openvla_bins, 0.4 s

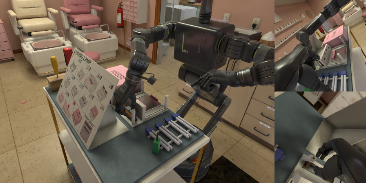R -37 85 802, 16 74 66, -80 49 -35, 23, tips 14 27 124, 24 65 125, 6 66 124, -10 42 58, -22 41 52. L 265 1 717, -39 66 64, 79 60 -14, 65, tips 15 9 124, 15 -99 126, 6 -43 74, -10 -40 66, -22 -39 60. Base. Camera 577, 2 -85 -53

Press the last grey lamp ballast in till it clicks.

127 137 134 128 128 128 67 128 128 128 128 129 128 128 129 129 128 128 131 128 127 131 128 128 128 128 128 128 171 128 128 128 128 128 128 128 128 128 128 128 128 128 128 128 128 128 128
